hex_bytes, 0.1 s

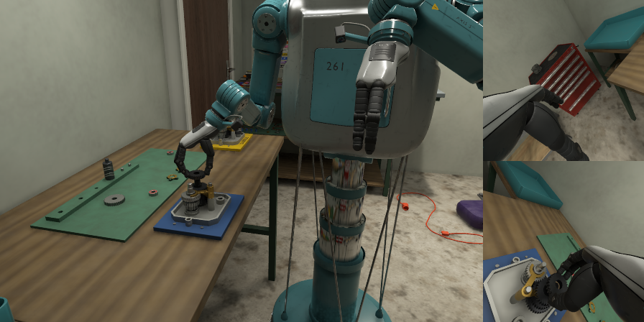R -129 355 833, -2 100 0, -99 -2 -12, 38, tips 15 19 124, 24 71 125, 6 72 125. L 195 156 511, 0 100 0, 40 0 91, 96, tips 15 12 123, 21 -106 124, 4 -106 125. Base. Camera 471, -1 37 93, 100 2 0

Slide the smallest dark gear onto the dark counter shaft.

800801838800800800C38800800800800800800800800800800800800800800800000800800800800800800800800800800800800
